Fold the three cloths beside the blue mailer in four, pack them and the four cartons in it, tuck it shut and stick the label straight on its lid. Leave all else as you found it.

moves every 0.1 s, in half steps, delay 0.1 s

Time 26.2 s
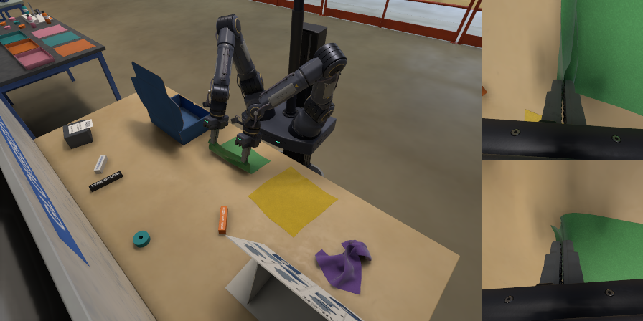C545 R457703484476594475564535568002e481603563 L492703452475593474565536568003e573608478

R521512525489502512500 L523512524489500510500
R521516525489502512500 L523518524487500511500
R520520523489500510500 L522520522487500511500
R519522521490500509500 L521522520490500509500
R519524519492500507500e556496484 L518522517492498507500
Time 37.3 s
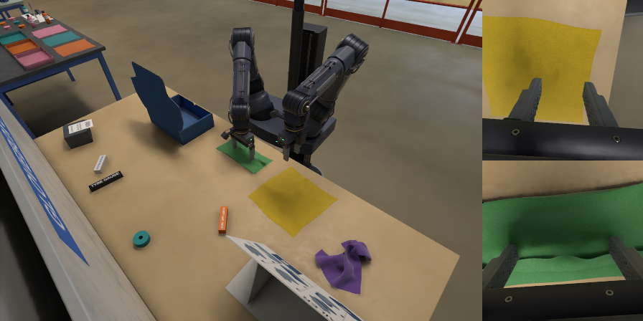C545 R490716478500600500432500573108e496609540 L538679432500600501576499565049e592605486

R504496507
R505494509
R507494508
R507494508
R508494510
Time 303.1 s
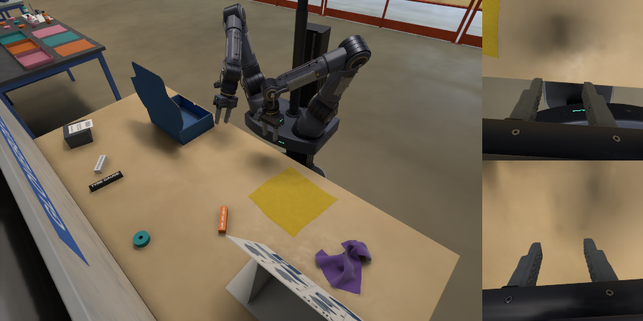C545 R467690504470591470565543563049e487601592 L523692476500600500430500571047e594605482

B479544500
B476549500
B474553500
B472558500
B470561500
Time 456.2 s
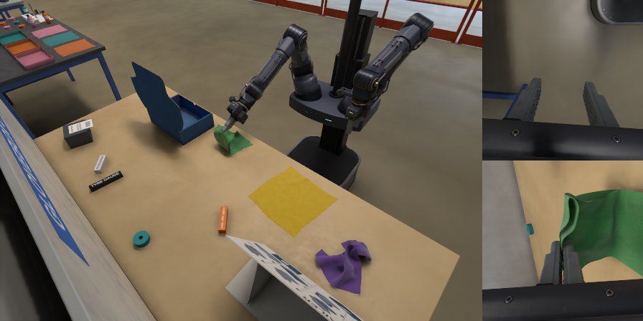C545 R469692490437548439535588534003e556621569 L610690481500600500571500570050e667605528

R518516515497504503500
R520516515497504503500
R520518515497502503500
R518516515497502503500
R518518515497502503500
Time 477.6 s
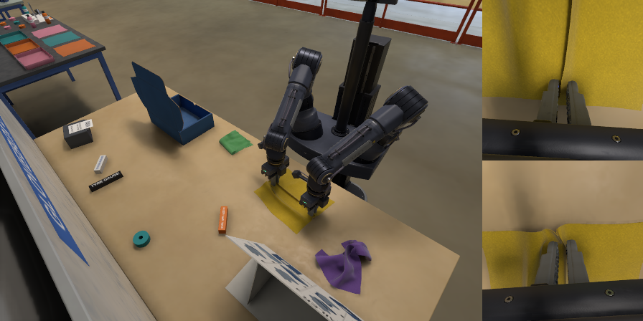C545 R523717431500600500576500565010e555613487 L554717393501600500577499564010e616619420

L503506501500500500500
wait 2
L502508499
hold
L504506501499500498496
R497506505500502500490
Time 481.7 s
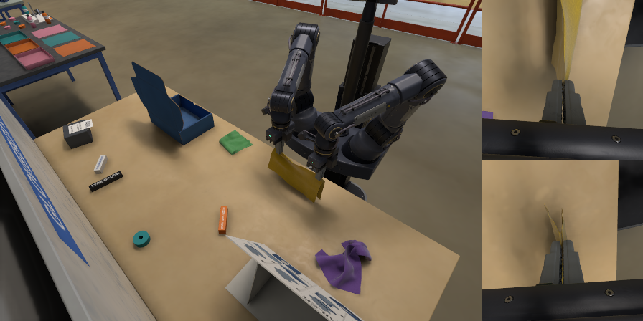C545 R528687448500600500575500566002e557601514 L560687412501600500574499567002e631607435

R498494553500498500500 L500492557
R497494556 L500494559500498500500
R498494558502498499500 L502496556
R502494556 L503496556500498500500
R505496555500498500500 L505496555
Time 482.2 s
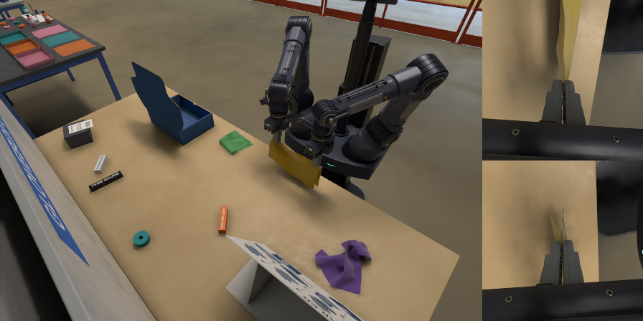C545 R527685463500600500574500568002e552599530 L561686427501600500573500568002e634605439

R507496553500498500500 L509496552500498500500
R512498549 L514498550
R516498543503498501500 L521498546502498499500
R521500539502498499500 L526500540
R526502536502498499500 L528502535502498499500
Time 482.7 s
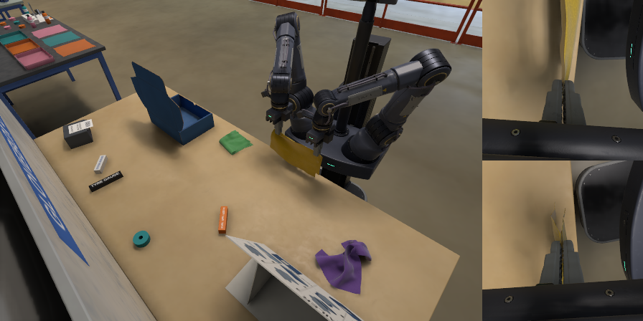C545 R530685475500600500572500569002e543601547 L564685440501600500572499569002e638603443

R527506531502498499500 L527504531
R528508527501498497500 L526508529503498497500
R525508525503498497500 L525508525
R522506522 L524508522
R520506517 L520506517502500499500
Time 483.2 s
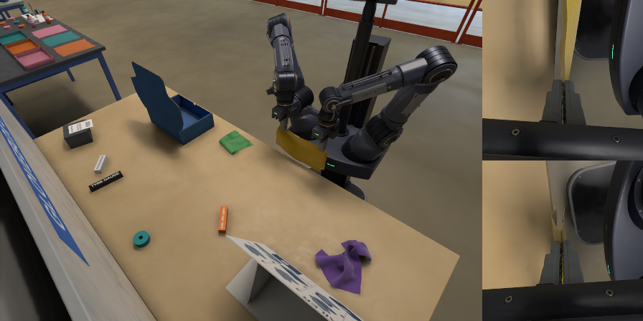C545 R537687483502600502571497570002e536605556 L571687448502600502571497570002e643602446

R514504512 L514504512
R511502507501500497500 L511502509
R508502504 L508502506
hold
hold
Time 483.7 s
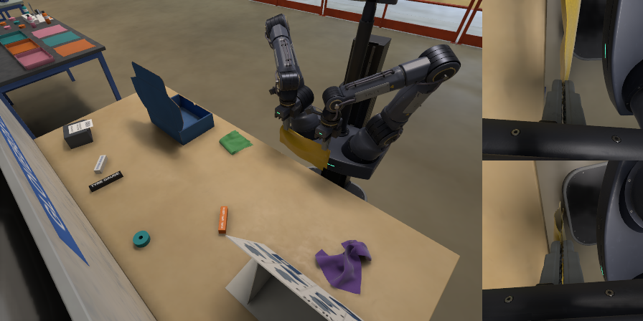C545 R540688485503600503571496570002e534606558 L574688450503600502571496570002e646602447

hold
hold
hold
R503500501 L502500499
hold
R502498499
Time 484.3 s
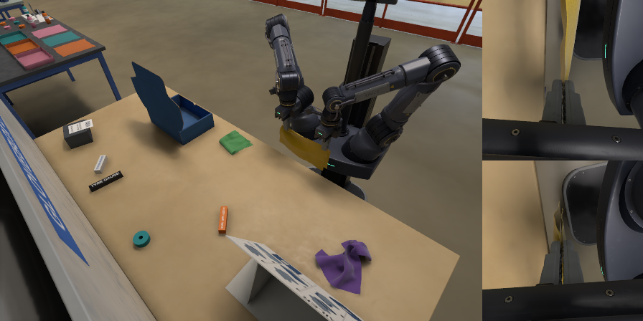C545 R540688485503600503571496570002e534606558 L574688450503600502571496570002e646602447

R502498499
hold
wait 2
R503502501 L503500501
R503504501 L503504501
R503508501 L503508501
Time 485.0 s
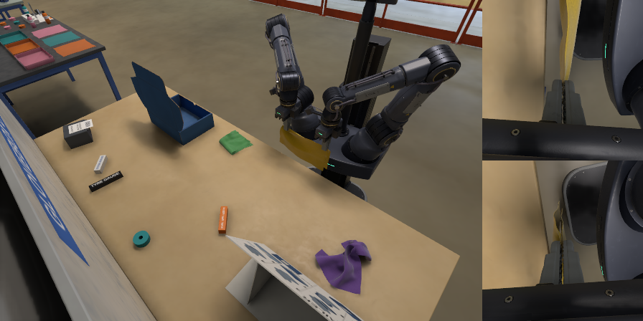C545 R540688485503600503571496570002e534605558 L574689450503600502571496570002e646602447

R503512503 L503512501501500497500
R503516503 L503518503
R503520503501500497500 L503522503
R503526503 L503524503502500499500
R503528501 L503526503
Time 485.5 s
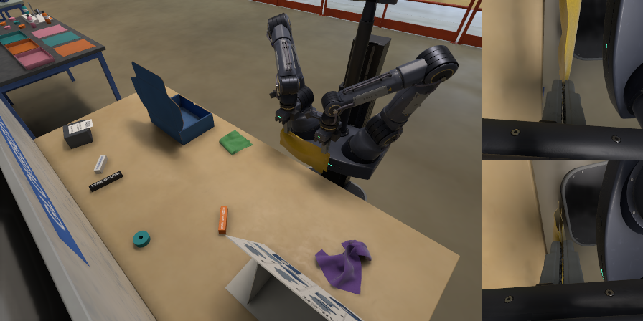C545 R541694485504600504571495570002e537604555 L575694450504600504571494570002e643602446

R503530501501500497500 L501530504501500497500
R503530501503500497500 L501530504503500497500
R503530501503500497500 L503530501503500497500
R503528501503500497500e532488464 L502528499505500496500
R497522497506500494500 L496524495506500494500
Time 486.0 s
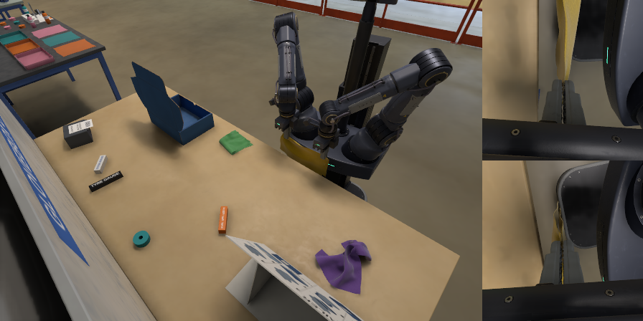C545 R541702486506600506571491570002e542601549 L575702451507600506571491570002e638603443

R491520490508500491500 L490522489510500491500
R484520482510502491500 L482520483510500491500
R478518478510500491500 L478518478510500491500
R477514476509500489500 L477514476510500491500
R477512476509500489500 L478512478510500491500
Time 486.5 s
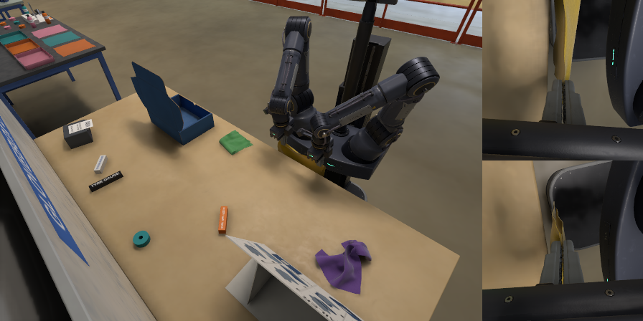C545 R537707481514598514570480568002e551599530 L571708446516598515570478568002e628606437

R478512478508500491500 L479510480508500491500
R479510480506500494500 L479508480506500494500
R479508480506500494500 L478508478506500494500
R478508478506500494500 L478508478506500494500
R476506478506500494500 L476508478506500494500
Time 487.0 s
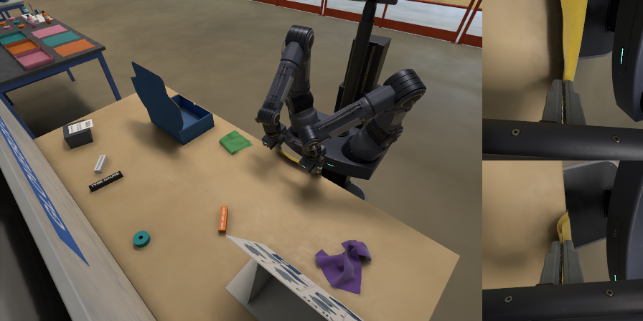C545 R530710475522595522568469566002e551602512 L564710440523595522568468566002e617612431

R476504478508500493500 L476506478506500494500
R477504476508500493500 L478506478508500491500
R477506476506500494500 L478504478508500491500
R476504478506500492500 L478504478506500494500
R476502478506500492500 L478504478504500494500
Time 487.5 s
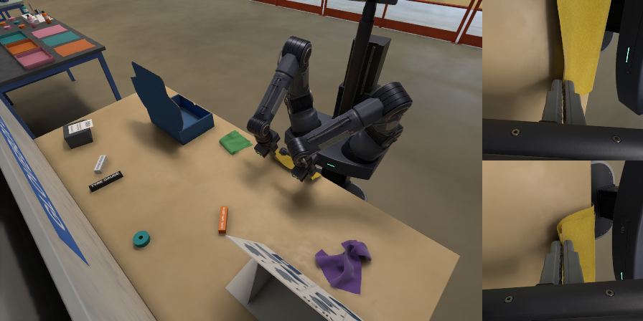C545 R523712468529591529565459564002e545609497 L557712433530591529565458564002e606620425

R475504476504500494500 L477504476504500494500
R478504478503500497500 L477504476503500497500
R477502476 L475502476504500499500
R475502476502500499500 L475502476
R475502476503500497500 L475502476501500497500
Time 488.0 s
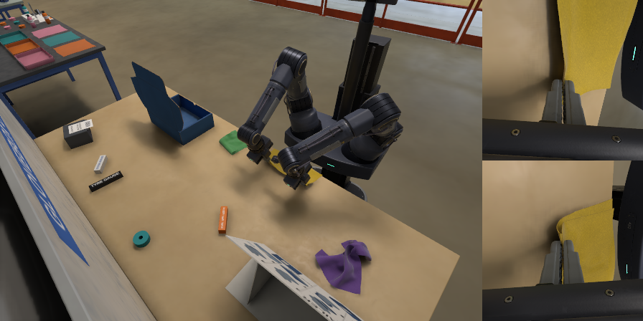C545 R516713461532589532564455562002e541615489 L550713426533589532563454562002e599627422

R478502478503500497500 L478502478501500497500
R479502480 L479502480503500497500
R482502483501500497500 L484502482
R484500484501500497500 L485500486501500497500
R487500487502500499500 L487500487
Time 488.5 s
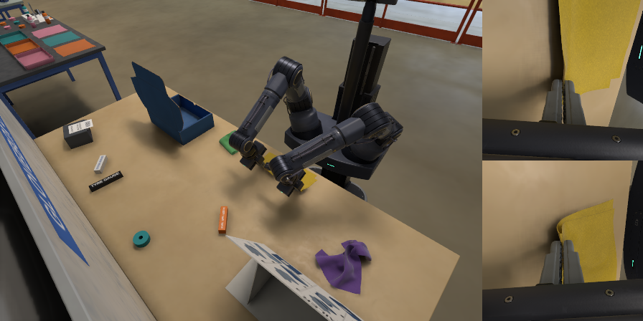C545 R510714456535588534562452561002e537620484 L545714421535587534562451561002e594632420

R491498490502500499500 L491500490
R494498494 L493498492502500499500
R494498496 L494498496
hold
R500500500
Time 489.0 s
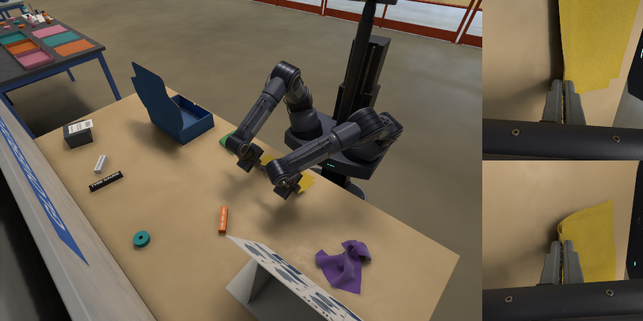C545 R508714453535587535562451561002e535623481 L542714418536586535562450561002e591636420

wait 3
L500500500
R500498500500500500510 L500500500498500501510
R500498500499500503505 L500498500498500501505
R500498500497500503508 L500498500497500503507
R500498500495500504500 L500498500497500505500
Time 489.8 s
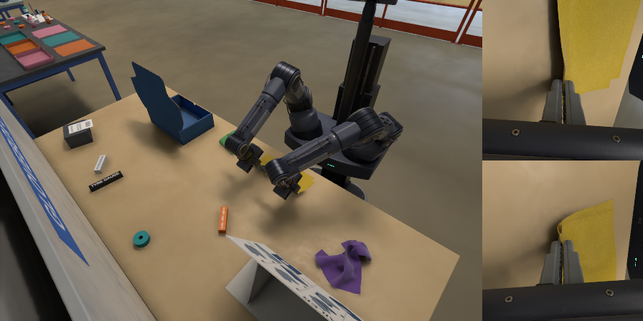C545 R507714453535587534562451561004e535623481 L542714418536587534562450561004e591636420

R497498499495500504514 L499498498496500506503
R497498497494500506500 L497498499494500506500
R497500497494500508504 L497500499494500506517
R497500497492500509500 L497500497494500506500
R496500495490500508500 L496500495492498507500
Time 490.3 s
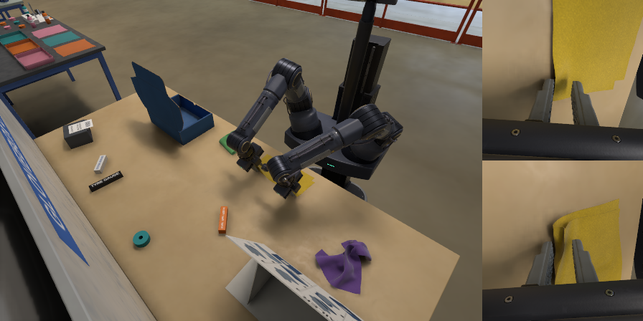C545 R506714452529591529565458564022e537620483 L541714417531590530565457563021e593633421

R494500496490500509500 L496500495490498509500
R495500497490500509504 L496500495492500509504
R494502496490500509500 L496500495492500509500
R494500494490500509500 L494500496490500509500
R493500492490500509500 L494500496490500509500
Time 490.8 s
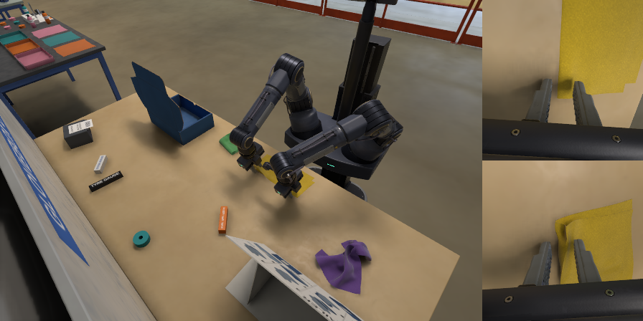C545 R505715450522595522568469567026e539618486 L539715416524594524567466566025e596630421

R491500492490500509500 L494500494492500509503
R488500489490500509500 L493500492492500509500
R487500485490500509503 L492500490490500508500
R487500485490500509500 L488500489490500508500
R487496487490500509506 L486500488492500509500
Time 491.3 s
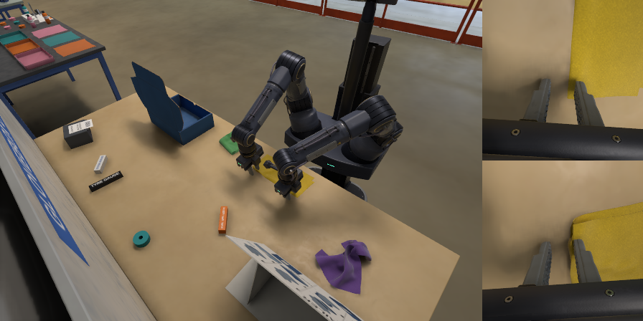C545 R501715447513598512570482569026e540616488 L537715413516598515569479569028e598627423

R489482491492500509500 L487498487492500509500
R492470494494500508509 L490494489490500509504
R496466495494498506500 L491482492492500509500
R499468496494496506504 L494472494494500506506
R500474500495492504500 L494468496494500506500
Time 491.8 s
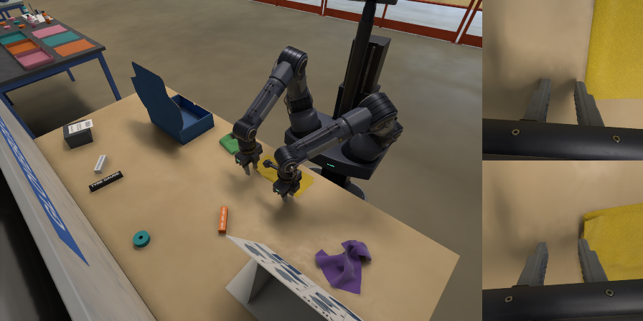C545 R499710444506600506571491570035e542613491 L534714410508599508570488570031e599625424

R503476501498488501504 L497468499494500506500
R505478503498486501500 L501470497
R507478502499486503503 L507474496
R508478504499488503500 L511476496499500503500
R508478504498488501504 L513474496497500503503
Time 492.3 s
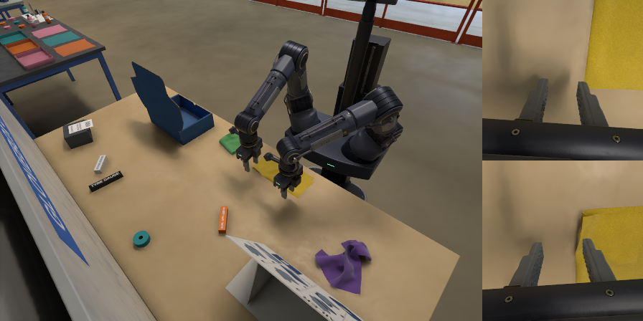C545 R499704444503600504563495577046e543610496 L533706409504600504571494570034e603621426

R510480505496488501500 L517476494
R512482504497486503504 L520478491496500501504
R515484506499486503500 L523478493
R515486508498488501500 L525480492499500503505
R513490508498490501500 L525484492499500503500
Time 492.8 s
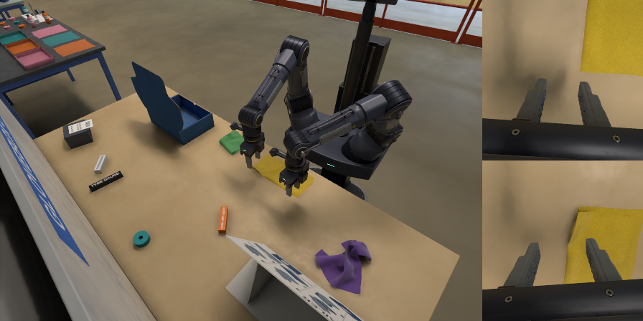C545 R502698446501600502552498585054e545606502 L538699407502600502571497570039e610617427

R513490508498490501504 L525484492
R515492508498492501500 L523486494498500501500
R513494508498494501500 L522488497
R511496507500494500500 L518492498
R508498506500494500500 L514494498498500501500
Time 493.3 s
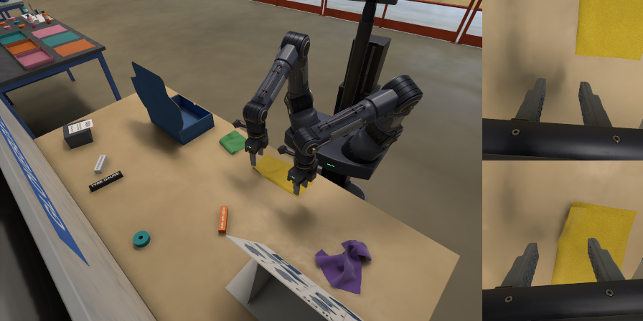C545 R506697447501600500546499589058e546605506 L544696405501600500571499571039e615614428

R505498503 L508496498
R505498503 L506496500
hold
R501498502
hold
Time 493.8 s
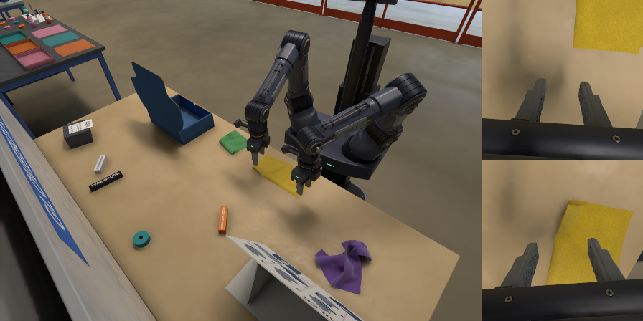C545 R507696448501600500543499590058e546604507 L546695404500600500571500571039e617613428

hold
R503498501500496500503 L503498501
R507498502500492500506 L504498499
R511500501499488503500 L508498498
R515500499499482503512e508498499 L513498494
R520502502500474500500 L516496493
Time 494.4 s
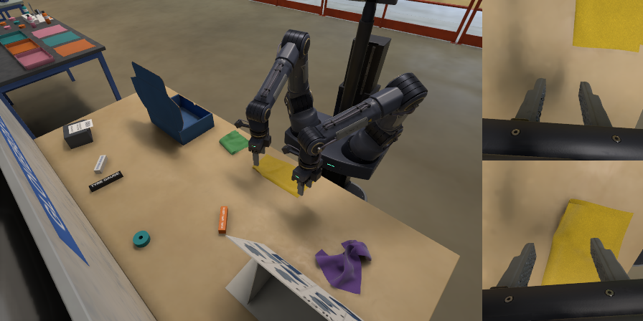C545 R508696448500600500537500593070e547604507 L547695403500600500571500571039e618613428

R523504501500468500506 L518496490501502502500
R525506500500466500500 L520496489
R527506500500466500506 L522496489500500500500
R527508500500464500500 L522496489
R525510498500464500506 L522496489
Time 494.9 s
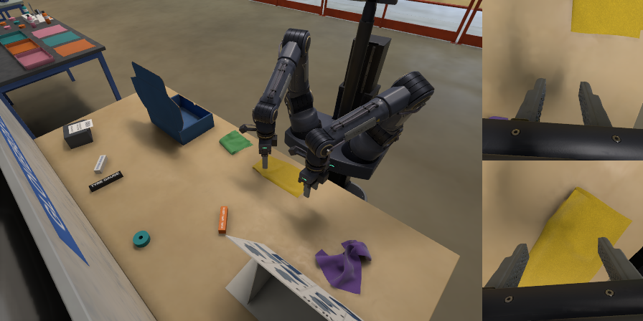C545 R515698447500600500507500600082e547603509 L552694400500600500571500570039e622612428

R527512498500464500500 L522496489
R525512498500464500506 L522496489
R525512498500464500500 L522496489
R527514498500464500503 L522496489
R527514498498464501500 L522496489
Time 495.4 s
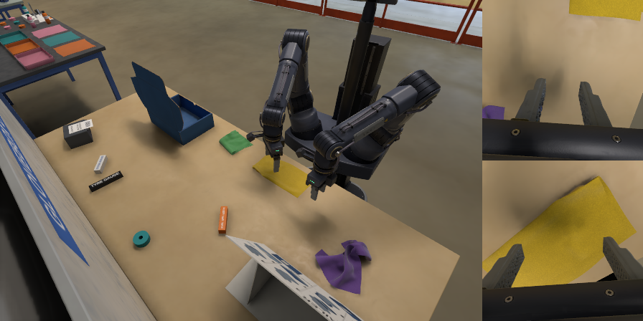C545 R522702446500600500469500595097e547603509 L558694396500600500571500570039e626611428

R528516497500464500500 L522496489
R530518494500464500500 L522496489
R527520493500464500504 L522496489500500500497
R524524496500464500500 L520496489
R520528498500468500500 L518498490
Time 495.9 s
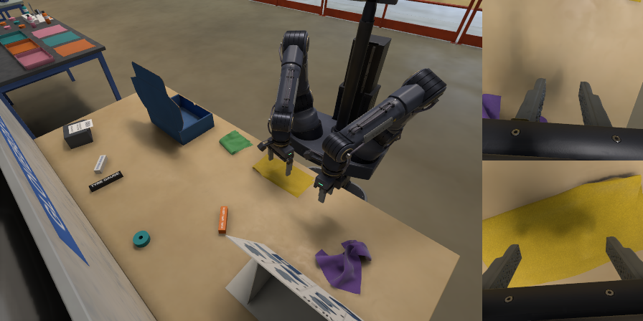C545 R529707444499600500441499581101e546604507 L563693393500600500571500570039e629611428

R513530500500474500500 L516498493
R504526501500484500500 L513496494
R503522501499492498500 L510496497
R501518502 L506498498
R501512502
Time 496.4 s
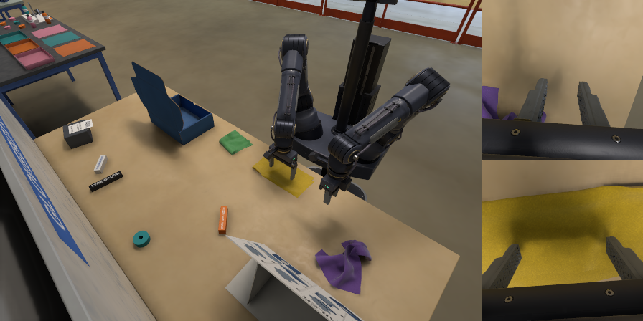C545 R531714444500600500428500569101e545606503 L567693391500600500571500570036e632610428

hold
hold
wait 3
R499502503
R499506503
R501508502
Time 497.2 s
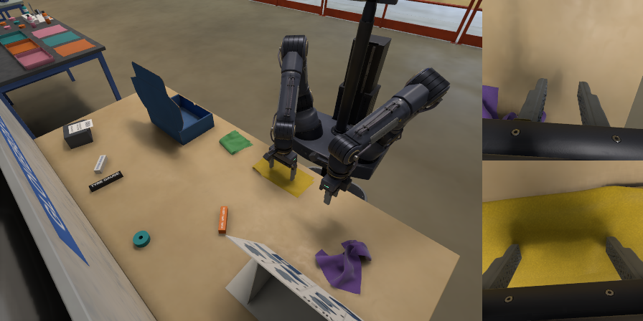C545 R531716444500600500428500570101e545606502 L567693391500600500571500570036e632610428

hold
R500504500
R500504500
R501504502
hold
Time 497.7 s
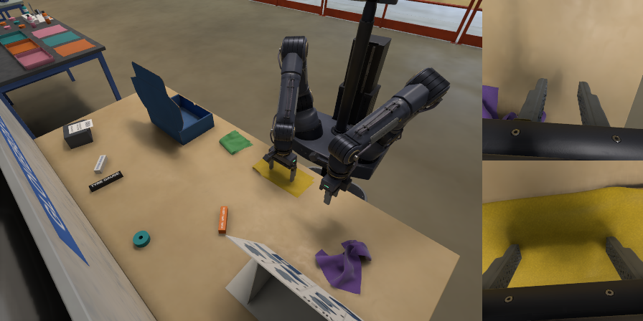C545 R531717444500600500428500570101e545607501 L567693391500600500571500570036e632610428

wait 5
R501504504500502500500
R501502504500506500500
R501504504500510500500
R501504502500512500500
R501504502500514500500
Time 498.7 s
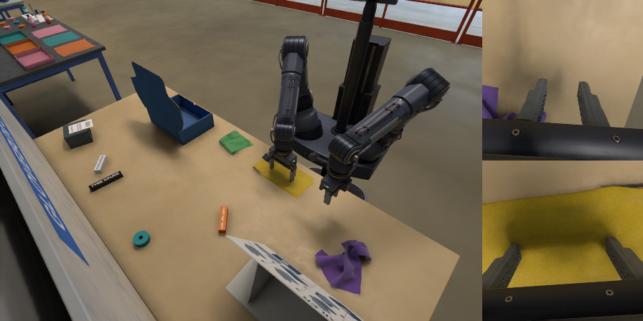C545 R531717444500600500433500574101e545607501 L567693391500600500571500570036e632610428

R501504502500516500500
R501502504500518500500
R501504504500522500500
R501504504500524500500
R501504504500524500500
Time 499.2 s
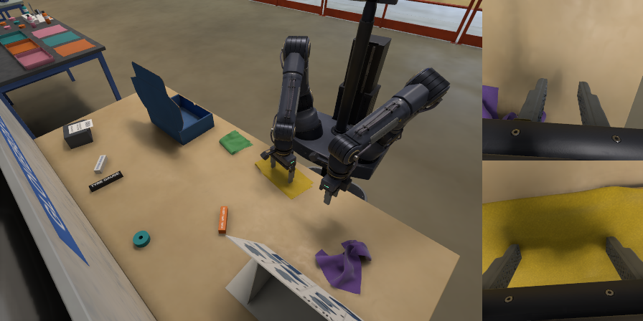C545 R531717444500600500445500583101e547607501 L567693391500600500571500570036e632610428

R501504502500526500500
R501504502500526500500
R501504504500526500500
R501502504500526500500
R499504504500524500500
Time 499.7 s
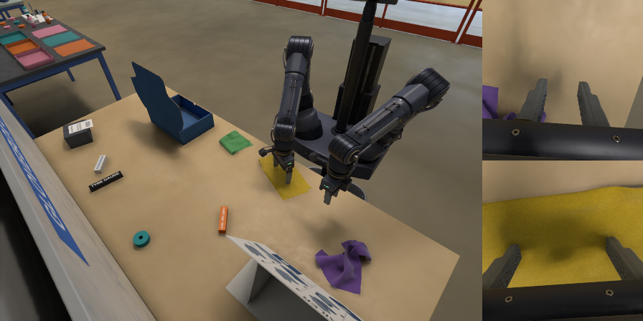C545 R531717444499600500465500594101e549607500 L567693391500600500571500570036e632610428

R501504502500526500500
R501504504500526500500
R501502504500526500500
R501504504500526500500
R501504504500524500500
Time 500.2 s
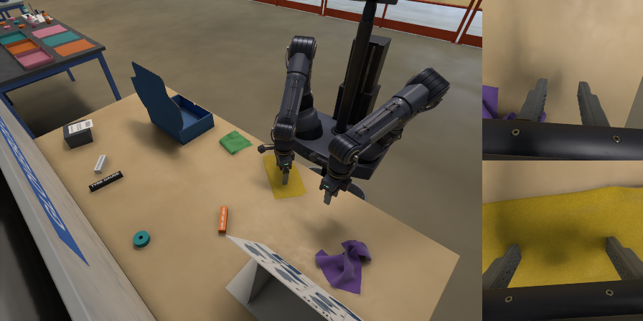C545 R531717444499600500491500600101e552607499 L567693391500600500571500570036e632610428

R504504505500524500500
R504504505500526500500
R502504506500526500500
R502504506500526500500
R504504505500526500500
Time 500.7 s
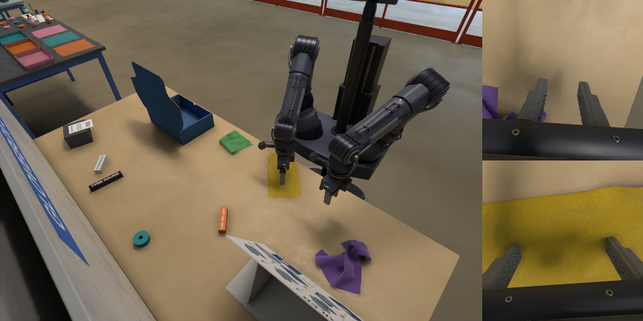C545 R531717444500600500511500599101e554607499 L567693391500600500571500570036e632610428

R504504505500526500500
R502504506500524500500
R502504506500526500500
R504504505500526500500
R504504507500526500500
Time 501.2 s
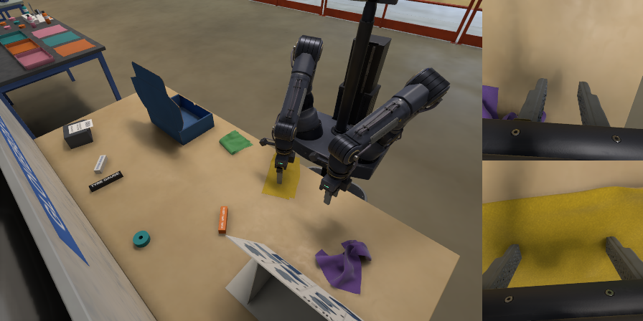C545 R532717445500600500534500594101e557607498 L567693391500600500571500570036e632610428

R502504508500526500500
R502504506500526500500
R504504505500526500500
R504504505500524500500
R502504506500522500500
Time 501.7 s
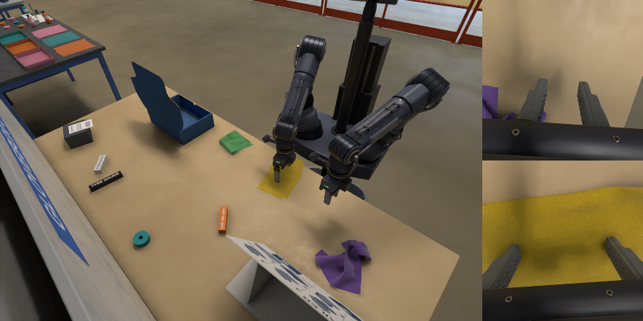C545 R533717446500600500556500583101e561607498 L567693391500600500571500570036e632610428

R501504504500520500500
R501504504500518500500
R501504504500516500500
R502504506500512500500
R502502506500510500500
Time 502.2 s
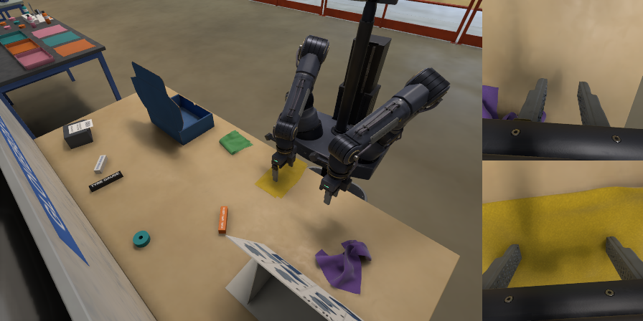C545 R533717446500600500568500573101e562607497 L567693391500600500571500570036e632610428

R501504504500508500500
R501504504500506500500
hold
hold
R503492503500500500497
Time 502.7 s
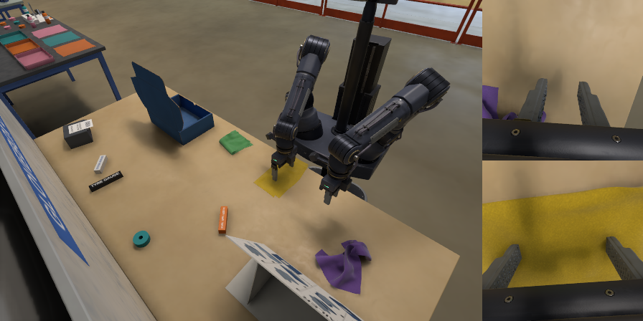C545 R533717446500600500571500570101e563607497 L567693391500600500571500570036e632610428

R503480503501502502491
R500462500497502503492
R497452499492502507484
R494452496484500516500
R489458491478500524484
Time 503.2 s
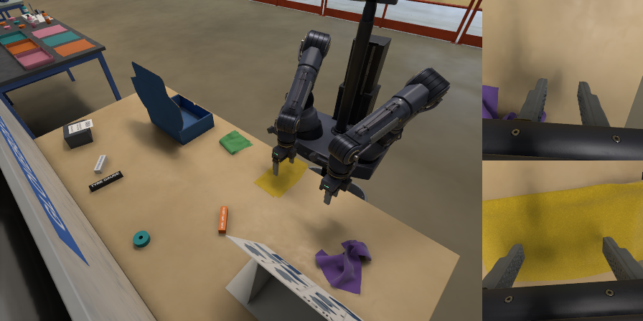C545 R533708445493600493571509569093e566603506 L567693391500600500571500570036e632610428

R483464487476500525500
R479468482475500525477
R479474480475500527500
R479478480475500527496
R473480475475500527500
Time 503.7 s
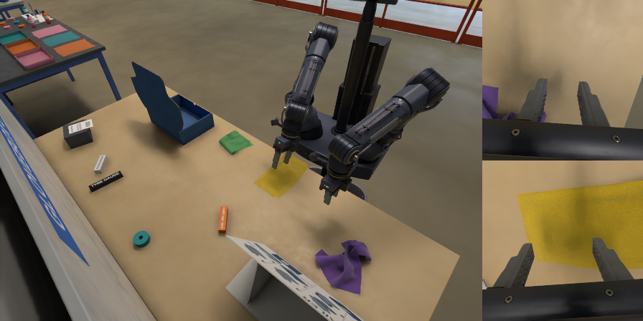C545 R528700441472592473566539564066e573602513 L567693391500600500571500570036e632610428

R467480469473500526496
R461482464475500525500
R457484459475500527500
R457488459476500525500
R461490464479500519497
